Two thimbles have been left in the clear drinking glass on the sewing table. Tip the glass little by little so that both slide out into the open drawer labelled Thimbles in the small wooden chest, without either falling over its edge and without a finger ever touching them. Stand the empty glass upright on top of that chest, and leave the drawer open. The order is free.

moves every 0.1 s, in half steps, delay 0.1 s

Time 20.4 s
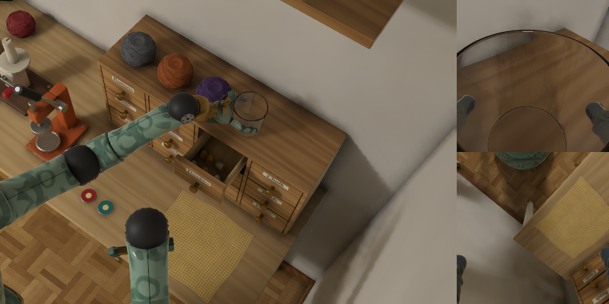C561 R484736321500600500480500598083t500450596i500549597e483719263 L533754415587543524526500404080t500545597i500454597e441754378

L496498498502500500500t500505500
hold
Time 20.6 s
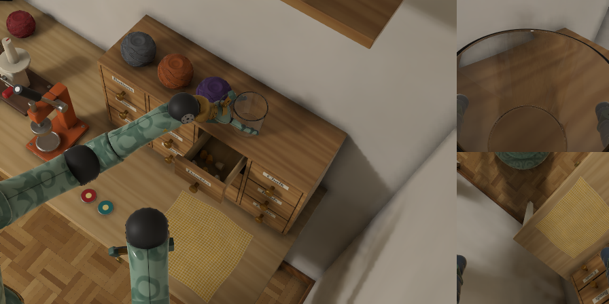C561 R484736321500600500480500598083t500450596i500549597e483719263 L532754415587543524526500404083t500550596i500451597e441754378

L490492494
L480482491
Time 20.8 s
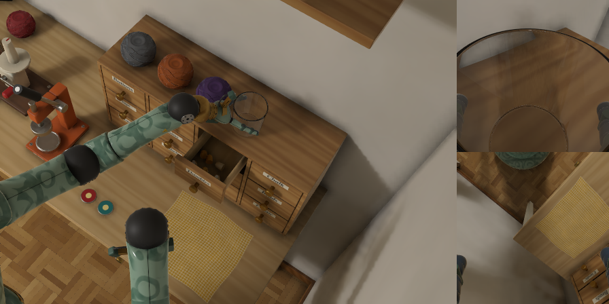C561 R484736321500600500480500598083t500450596i500549597e483719263 L532754415587543524526500403083t500550597i500451597e440755378

L466474485
L455468479
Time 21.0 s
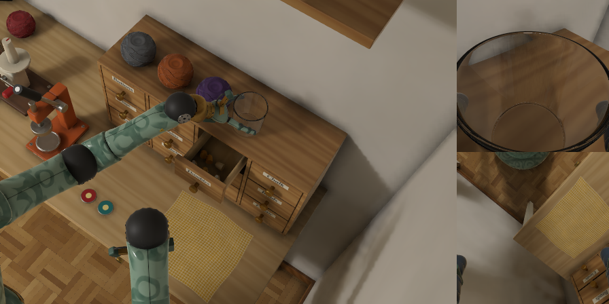C561 R484736321500600500480500598083t500450596i500549597e483719263 L529751414587543524526500404083t500550597i500451597e437756379

L443466470
L433462458
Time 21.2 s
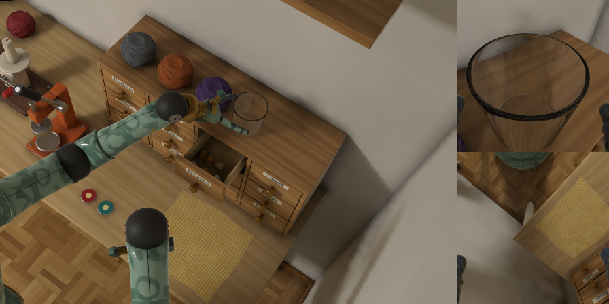C561 R484736321500600500480500598083t500450596i500549597e483719263 L523748411587543524526500404083t500550597i500451597e433758381

L432466446e458526507
L434472434e464528499
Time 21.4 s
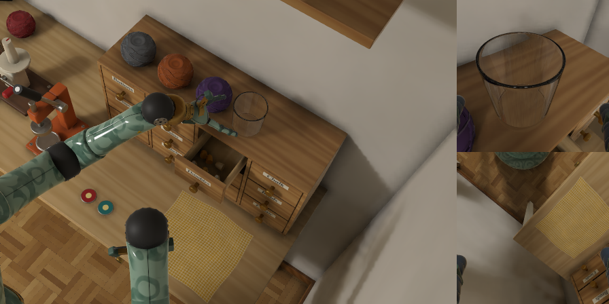C561 R484736321500600500480500598083t500450596i500549597e483719263 L516744406587543524526500404083t500550597i500451597e428761382

L440482426
L446494420
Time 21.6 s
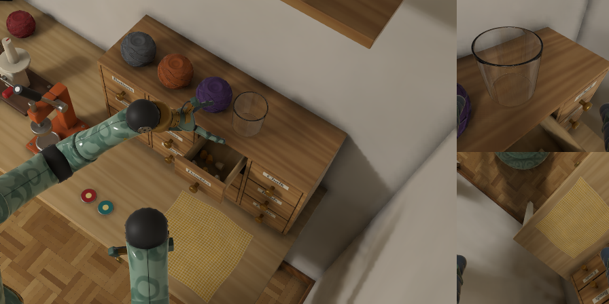C561 R484736321500600500480500598083t500450596i500549597e483719263 L510742398587543524526500404083t500550597i500451597e424764382

L456502425
L464506437
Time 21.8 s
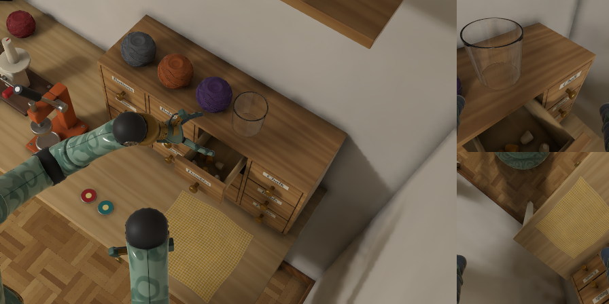C561 R484736321500600500480500598083t500450596i500549597e483719263 L505743390587543524526500404083t500550597i500451597e421767381

L475506457
L487502480
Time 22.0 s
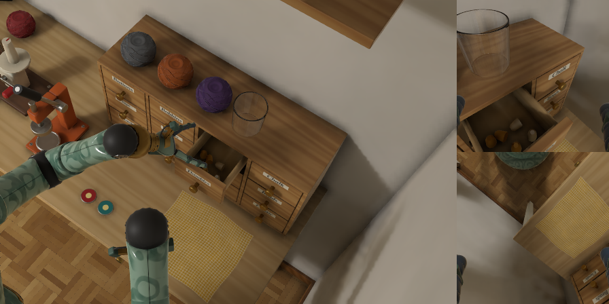C561 R484736321500600500480500598083t500450596i500549597e483719263 L502743386587543524526500404083t500550597i500451597e419769380

L496500494
hold
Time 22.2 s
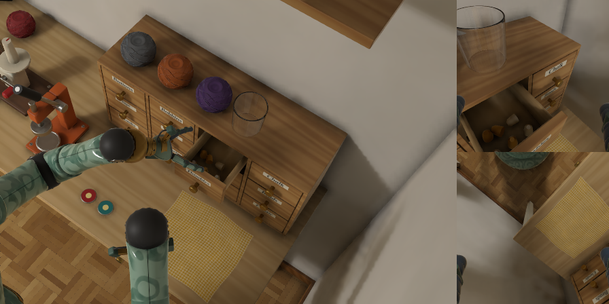C561 R484736321500600500480500598083t500450596i500549597e483719263 L502744385587543524526500404083t500550597i500451597e419769380

hold
hold
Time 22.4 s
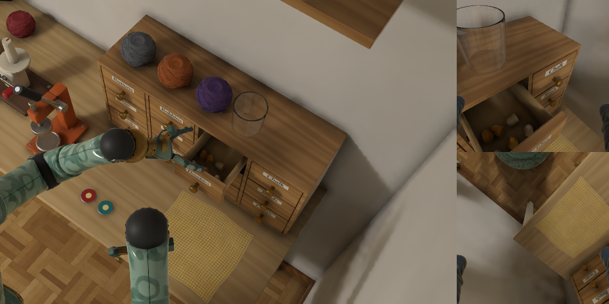C561 R484736321500600500480500598083t500450596i500549597e483719263 L502744385587543524526500404083t500550597i500451597e419769380

hold
hold
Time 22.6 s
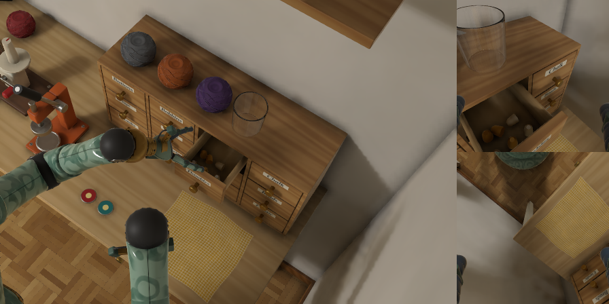C561 R484736321500600500480500598083t500450596i500549597e483719263 L502744385587543524526500404083t500550597i500451597e419769380

hold
hold
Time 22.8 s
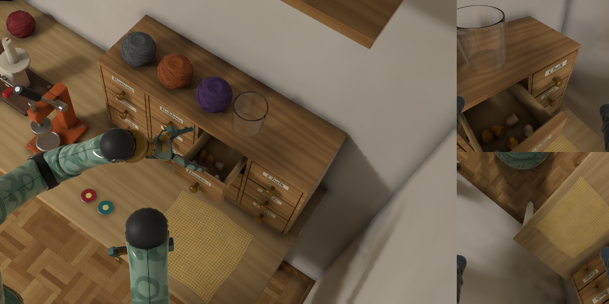C561 R484736321500600500480500598083t500450596i500549597e483719263 L502744385587543524526500404083t500550597i500451597e419769380

hold
hold
